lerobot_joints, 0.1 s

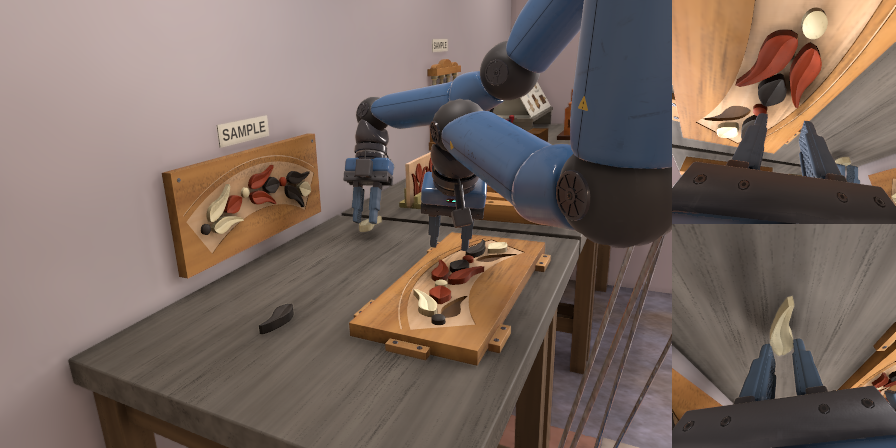R joints 13 33 49 24 -93 -115, 586 -243 46, -8 44 -90, -98 -19 0, 24. L joints -47 -3 103 7 -74 -28, 359 -122 65, 21 -40 -89, 95 29 10, 40. Torso joints 746. Base. Camera 68 689 366, 51 -81 -30, -85 -52 -7
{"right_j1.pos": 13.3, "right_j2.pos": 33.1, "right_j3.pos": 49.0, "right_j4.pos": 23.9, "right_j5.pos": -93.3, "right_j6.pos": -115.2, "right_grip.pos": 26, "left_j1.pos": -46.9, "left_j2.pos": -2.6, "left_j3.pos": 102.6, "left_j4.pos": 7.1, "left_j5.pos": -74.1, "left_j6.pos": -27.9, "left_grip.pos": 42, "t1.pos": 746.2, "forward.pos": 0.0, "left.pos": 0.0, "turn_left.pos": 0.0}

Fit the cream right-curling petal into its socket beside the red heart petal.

{"right_j1.pos": 11.0, "right_j2.pos": 25.4, "right_j3.pos": 64.9, "right_j4.pos": 24.2, "right_j5.pos": -99.3, "right_j6.pos": -110.6, "right_grip.pos": 0, "left_j1.pos": -43.0, "left_j2.pos": -4.4, "left_j3.pos": 105.4, "left_j4.pos": 0.1, "left_j5.pos": -74.3, "left_j6.pos": -31.0, "left_grip.pos": 42, "t1.pos": 746.2, "forward.pos": -0.1, "left.pos": 0.1, "turn_left.pos": 0.0}
